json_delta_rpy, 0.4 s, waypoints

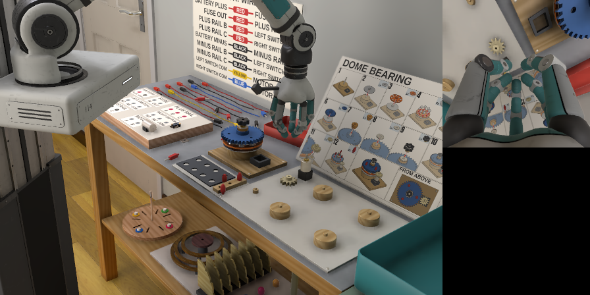R 515 376 123, -1 0 -100, 53 85 -1, 22, tips 0 -25 146, 25 -8 146, 10 13 147, -9 13 146, -14 -5 146. Base. Camera 686 -938 682, -24 87 -42, 96 27 0

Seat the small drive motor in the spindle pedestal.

{"arm": {"position": {"x": 44.9, "y": -20.8, "z": -27.7}, "rotation": {"roll": 0.1, "pitch": 0.0, "yaw": 16.4}, "grip": 0.09, "thumb": {"thumb_x": 0.0, "thumb_y": 10.0, "thumb_z": -0.3}, "index": {"index_x": -10.2, "index_y": 3.5, "index_z": -0.8}, "middle": {"middle_x": -2.0, "middle_y": -2.5, "middle_z": -1.4}, "ring": {"ring_x": 1.8, "ring_y": -2.1, "ring_z": -1.1}, "little": {"little_x": 2.0, "little_y": 0.6, "little_z": -1.4}}, "base": {"forward": -0.6, "left": 0.6, "turn_left": 0.0}}
